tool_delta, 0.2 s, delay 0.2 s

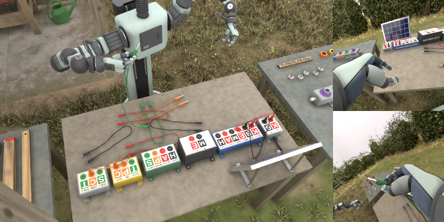R -134 688 762, 70 11 71, 71 0 -70, 3, tips 14 28 105, 14 51 106, 6 37 53, -8 36 47. L 346 987 1191, -41 84 -35, -65 0 76, 14, tips 13 -20 104, 13 -58 105, 6 -37 62, -9 -34 55. Base. Camera 1238, 0 81 58, 100 0 0

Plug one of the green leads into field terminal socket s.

R434503491511466496497t503521492i503479491m500500500r500500500 L500500500500500500499t500500500i500500500m499500500r500500500 B500500500
